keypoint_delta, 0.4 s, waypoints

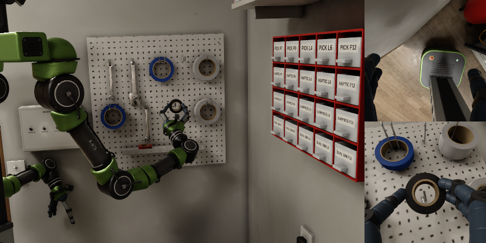R -36 251 1740, 10 -64 77, 98 18 1, 50, tips 0 -36 145, 12 28 147, -12 35 146. L -572 734 1722, 3 100 4, 80 0 -60, 126, tips 0 75 145, 12 -74 147, -12 -74 147. Camera 1678, -1 18 98, 100 4 0

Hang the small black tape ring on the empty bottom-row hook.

R501494519509512507481506508t500514497i500484496m500488498 L500500500
